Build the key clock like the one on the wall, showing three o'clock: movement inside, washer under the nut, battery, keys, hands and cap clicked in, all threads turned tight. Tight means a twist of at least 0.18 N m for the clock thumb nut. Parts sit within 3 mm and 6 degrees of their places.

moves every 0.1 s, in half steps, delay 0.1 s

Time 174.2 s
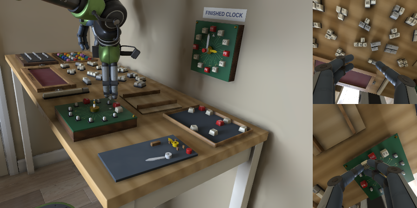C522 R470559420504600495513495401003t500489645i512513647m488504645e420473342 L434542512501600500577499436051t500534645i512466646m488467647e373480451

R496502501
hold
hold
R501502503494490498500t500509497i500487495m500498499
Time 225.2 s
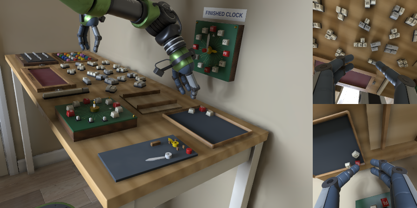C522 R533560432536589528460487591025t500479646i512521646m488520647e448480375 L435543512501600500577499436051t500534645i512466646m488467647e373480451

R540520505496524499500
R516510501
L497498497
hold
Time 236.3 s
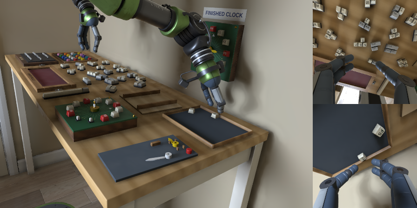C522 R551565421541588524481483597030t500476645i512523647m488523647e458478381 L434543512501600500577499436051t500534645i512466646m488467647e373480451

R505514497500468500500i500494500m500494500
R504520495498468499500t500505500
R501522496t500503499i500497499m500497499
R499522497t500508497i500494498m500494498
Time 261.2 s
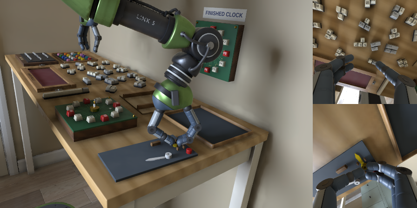C522 R517573374514597481599487508003t500489629i512512631m488507631e449480371 L434543512501600500577499436051t500534645i512466646m488467647e373480451

Rt500506498i500495498m500499498
R498494499
R498488499t500504498
R498480499
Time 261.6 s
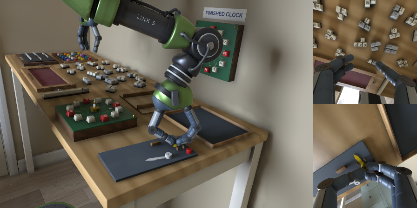C522 R517573374514597481599487508001t500491629i512512632m488506629e449480371 L434543512501600500577499436051t500534645i512466646m488467647e373480451

R498476499501498498500
R491470503501488498500
R482466509500472500500
R467462517500448500500
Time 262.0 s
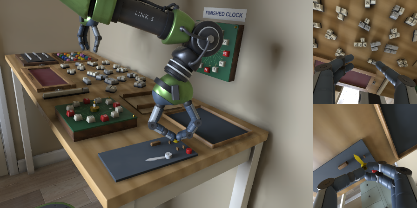C522 R516569374515597481599486510000t500491629i512512632m488506629e447480371 L435543512501600500577499436051t500534645i512466646m488467647e373480451

R456462524500428500500
R445464526500414500500
R442468529498408499500
R442476529498406499500
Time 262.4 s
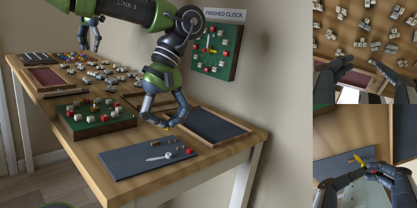C522 R510563378521597488588486545000t500491629i512512632m488506629e436480368 L434543512501600500577499436051t500534645i512466646m488467647e373480451

R444484530500404500500
R444490530500404500500
R444494530500404500500
R444494530500404500500
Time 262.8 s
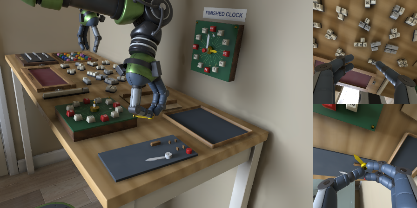C522 R501560384524597501551487585000t500491629i512512632m488506629e423478360 L434543512501600500577499436051t500534645i512466646m488467647e373480451

R444496530500404500500
R444494530500404500500
R446496531501406498500
R446494531502406501500
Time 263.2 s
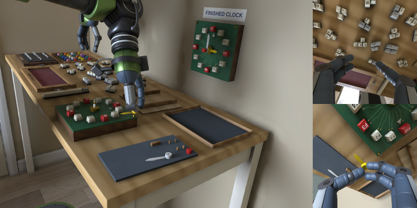C522 R491559390520597513496487599000t500491629i512512632m488506629e416474349 L434543512501600500577499436051t500534645i512466646m488467647e373480451

R446496531502404501500
R446494531502404501500
R446496531501404498500
R448494531501406498500
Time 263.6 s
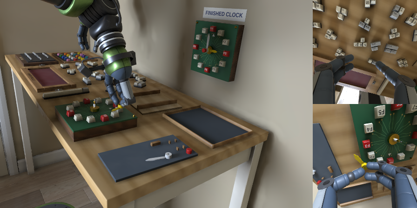C522 R482558395509597522443487581000t500491629i512512632m488506629e413469337 L434543512501600500577499436051t500534645i512466646m488467647e373480451

R445494532500404500500
R447492533500404500500
R447490533502406501500
R448490531502408501500
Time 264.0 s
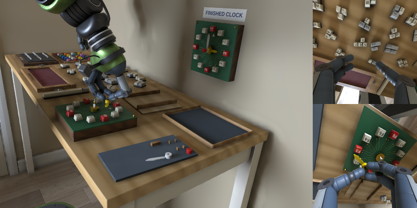C522 R472557401496597523408487537000t500491629i512512632m488506629e416466328 L434542511501600500577499436051t500534645i512466646m488467647e373480451

R450492530502414501500
R460496525500430500500
R471502518500450500500
R484504510500472500500t500502499m500501501
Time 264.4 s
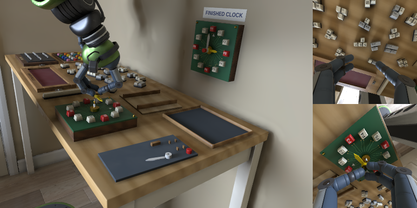C522 R464556406485597518402487487000t500491629i512512632m488506629e419464324 L434542511501600500577499436051t500534645i512466646m488467647e373480451

Rt500501499i500496497
hold
R500500500502500501500i500496498
Rt500502499
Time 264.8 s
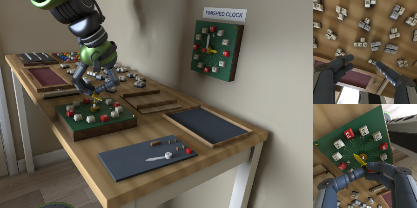C522 R462556407483597516404487475001t500491629i512511631m488506630e420465323 L434543511501600500577499436051t500534645i512466646m488467647e373480451

hold
R498500499
R498500499500504500500
R497502497504518493500
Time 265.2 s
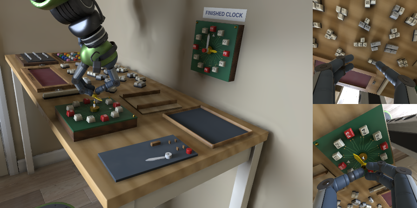C522 R462556407483597517404487475001t500490629i512511631m488506630e419464324 L434542511501600500577499436051t500534645i512466646m488467647e373480451

R497504495511532487500
R499506496511530485500
R503508499
R502512501
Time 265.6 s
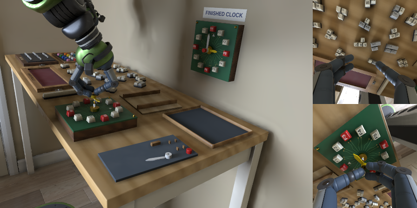C522 R462557407491597523401493488001t500490629i512511631m488506630e427463318 L434543512501600500577499436051t500534645i512466646m488467647e373480451

R500516500
R497518501
R497518501
R500516500
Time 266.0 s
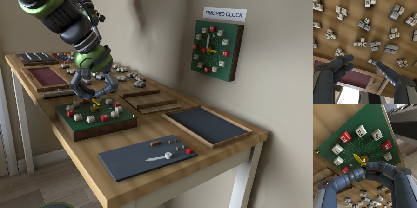C522 R462560407493597524401495490001t500490629i512511631m488506630e429464318 L434542511501600500577499436051t500534645i512466646m488467647e373480451

R500514500
R501512498
R500508500
hold
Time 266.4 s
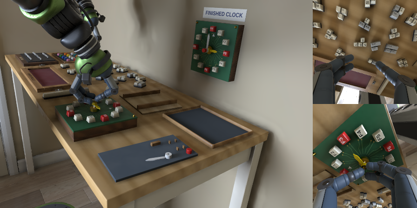C522 R462562407493597524401495490001t500490629i512511631m488506630e430465320 L434542511501600500577499436051t500534645i512466646m488467647e373480451

R498502499
hold
Rt500503498i500498499
hold
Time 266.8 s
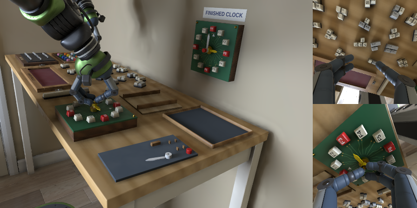C522 R462563407493597524401495490001t500490629i512511631m488506630e430465320 L434542511501600500577499436051t500534645i512466646m488467647e373480451

hold
R500502500500502500500
R500504500500504500500
R500508500
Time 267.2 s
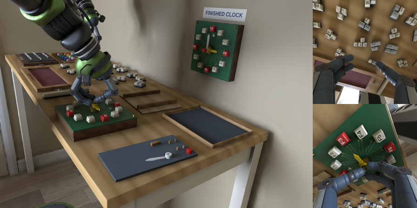C522 R462563407493597524401495490001t500491629i512512631m488506630e430465320 L434542511501600500577499436051t500534645i512466646m488467647e373480451

R498510499
R498512499500502500500t500503499i500496499
R498514499
Rt500503499i500494498m500499499
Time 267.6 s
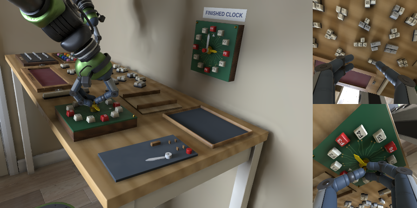C522 R462564407494597524400495492001t500492628i512512631m488506630e430465320 L434542511501600500577499436051t500534645i512466646m488467647e373480451

hold
Rt500504499i500493497
Rm500498499
hold
R496508499t500503500i500495498m500499500
R496500499t500501500i500498499m500501500
R496492499t500499500i500501500m500502500
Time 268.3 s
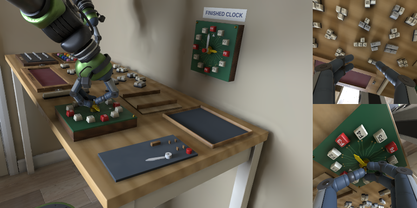C522 R462564407494597524400496493000t500492627i512513631m488504628e431465320 L434543511501600500577499436051t500534645i512466646m488467647e373480451

R498484499t500498500i500502500m500504500
R501476498t500497499i500504500m500505500
R509470490500510500500t500494500i500506500m500508501
R522468478498520499500t500492501m500509501
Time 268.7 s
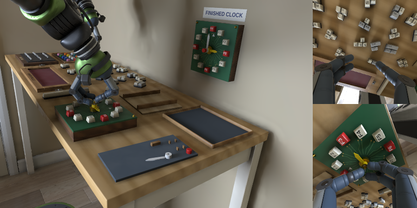C522 R462562407494597524400495493004t500490627i512514631m488508628e430465319 L434543512501600500577499436051t500534645i512466646m488467647e373480451

R550474457494542500500i500503500m500508502
R573484438490562499500t500496501
R593494421485580499500t500498501
R602498414483586501500i500500499
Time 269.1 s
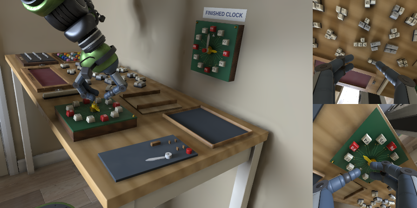C522 R469558401498597522401495513018t500482628i512519631m488517630e419463322 L434542511501600500577499436051t500534645i512466646m488467647e373480451

R610502410482590503500t500499501
R610504408482592503500
R613508407482592503500
R610514408482592504500
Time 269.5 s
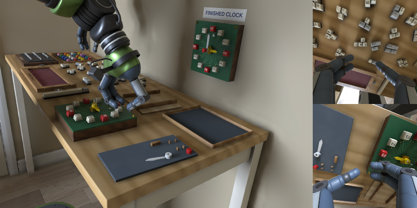C522 R487558386506599512421497561020t500481629i512518630m488518630e405469344 L434542512501600500577499436051t500534645i512466646m488467647e373480451

R607526411487586508500
R598538419492580512500
R581544432496564511500
R561540451497548509500
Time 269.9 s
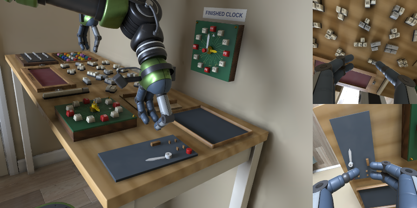C522 R505562370504600502461500592020t500481630i512518630m488518630e418477363 L434543512501600500577499436051t500534645i512466646m488467647e373480451

R533528471496528505500
R515512486
hold
hold
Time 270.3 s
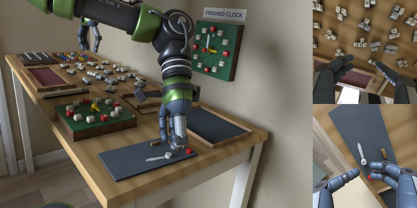C522 R513568364500600500483500598020t500481630i512518630m488518630e430480368 L435543512501600500577499436051t500534645i512466646m488467647e373480451

R498498499500500500500
R498502499
R498514499
R499524497
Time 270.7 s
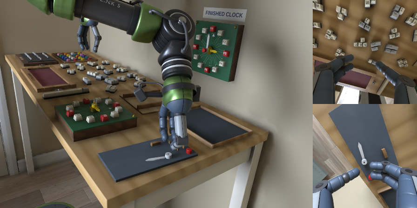C522 R513567363500600500483500599020t500481630i512518630m488518630e431480368 L434543512501600500577499436051t500534645i512466646m488467647e373480451

R499530497
R499526497
R498520499
R498514499
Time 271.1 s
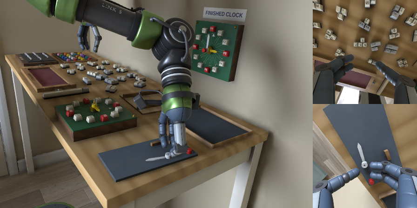C522 R513572363500600500483500598020t500481630i512518630m488518630e432480369 L435543512501600500577499436051t500534645i512466646m488467647e373480451

hold
hold
hold
hold
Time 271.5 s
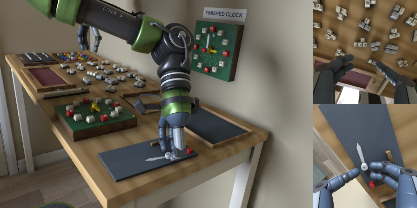C522 R513574363500600500483500598020t500481630i512518630m488518630e433480369 L434543512501600500577499436051t500534645i512466646m488467647e373480451

Rt500505500i500495500m500495500
hold
Rt500505500m500495500
Rt500505500i500495500m500495500
Rt500505500i500495500m500495500
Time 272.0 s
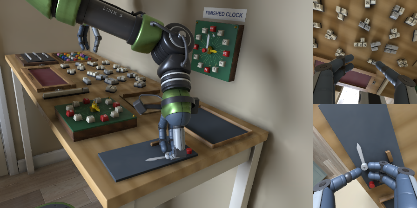C522 R513574363500600500483500598010t500486630i512514630m488513630e433480369 L434543512501600500577499436051t500534645i512466646m488467647e373480451

Rt500505500i500495500m500495500
Rt500501500i500500501m500495500
Rt500499500m500495500
Rt500502498i500498498m500500499
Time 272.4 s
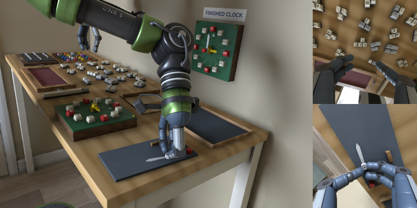C522 R513574363500600500483500598003t500489630i512511631m488507631e433480369 L434543512501600500577499436051t500534645i512466646m488467647e373480451

Rt500504498i500496498m500500499
R498496499
R498490499t500504498
R498484499t500504498m500499499
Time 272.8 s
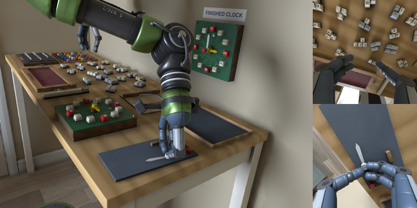C522 R513573363500600500483500598002t500490629i512512631m488506630e433480369 L435543512501600500577499436051t500534645i512466646m488467647e373480451

R498480499t500503499m500500499
R495474503502506501500t500502499i500496498m500501500
R487468508502518501500
R475462519497538495500
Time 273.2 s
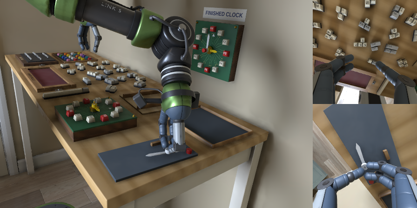C522 R513570364500600500484500599002t500491629i512512632m488506629e432480369 L434543512501600500577499436051t500534645i512466646m488467647e373480451

R460460531488558485500
R450460538482576477500
R442464542483586473500
R439472543490590472500m500499500
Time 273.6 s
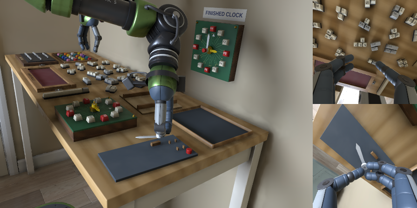C522 R506563369508599492519506598002t500491629i512512632m488507629e429479366 L434543512501600500577499436051t500534645i512466646m488467647e373480451

R439480545497590472500t500503498i500495497
R439488545505590472500
R439492545511590472500t500504498
R439494543520590477500
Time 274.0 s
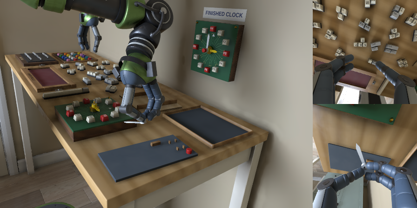C522 R496560377519597483567500574001t500491629i512512632m488506629e426479362 L434543512501600500577499436051t500534645i512466646m488467647e373480451

R439496543527588482500i500494497m500499500
R441496544531588489500
R441496544535590497500
R441494544535590503500
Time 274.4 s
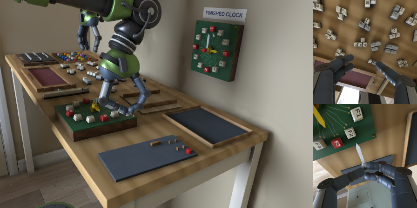C522 R487559384521597486594484530001t500491629i512512632m488506629e420477358 L434543512501600500577499436051t500534645i512466646m488467647e373480451

R443494544535592507500
R443494544530592510500
R445494545527592513500
R443492544521592513500
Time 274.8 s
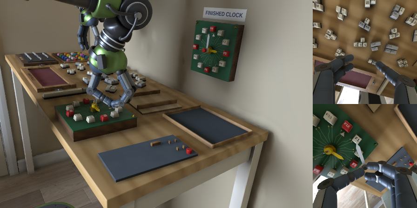C522 R477558392512599495596487474001t500491629i512512632m488505629e413474356 L434543512501600500577499436051t500534645i512466646m488467647e373480451

R441492544517592512500
R443490544511590510500
R446490543507588511500
R454494537505576510500
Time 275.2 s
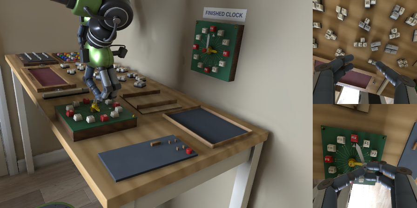C522 R467557400504600499569496428001t500491629i512512632m488505629e405471352 L434543512501600500577499436051t500534645i512466646m488467647e373480451

R464500526504560508500
R478504516503538503500
R489502509t500502499
Rt500501499i500495497m500501500
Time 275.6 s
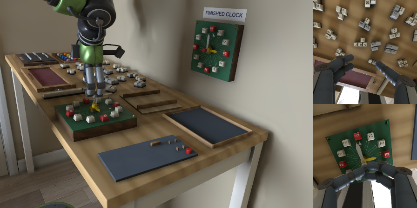C522 R461556405500600500542500409001t500491629i512512632m488505629e404468343 L434542511501600500577499436051t500534645i512466646m488467647e373480451

hold
hold
Rt500502499i500496498
R500504500501504498500
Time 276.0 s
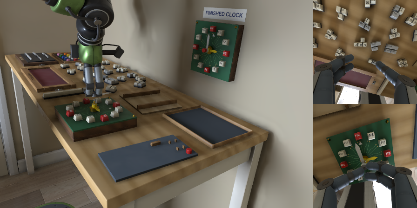C522 R461556405500600500540500409002t500490629i512511631m488506629e404467342 L434543512501600500577499436051t500534645i512466646m488467647e373480451

R498510499499510497500
R498516499499514497500
R498514499
R500514500
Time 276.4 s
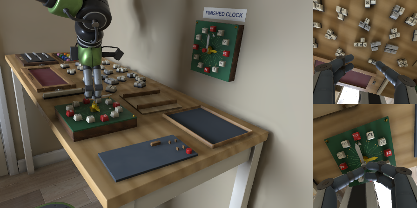C522 R461558405501600500535499406002t500490629i512511631m488506629e404467341 L434543512501600500577499436051t500534645i512466646m488467647e373480451

R500512500
R500512500
R500512500
R499510497
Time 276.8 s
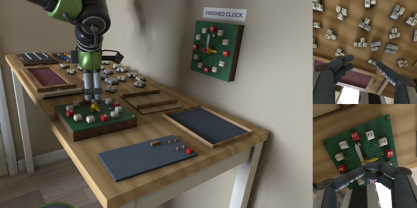C522 R461560405501600500534499406002t500490629i512511631m488506629e405467340 L434543512501600500577499436051t500534645i512466646m488467647e373480451

hold
hold
hold
R500502500500506500500
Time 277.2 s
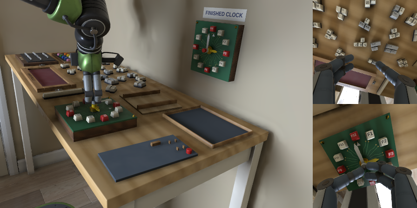C522 R461561405501600500534499406001t500490629i512511631m488506629e405467341 L434543512501600500577499436051t500534645i512466646m488467647e373480451

R500502500500512500500
R500504500500512500500
hold
Rt500503499
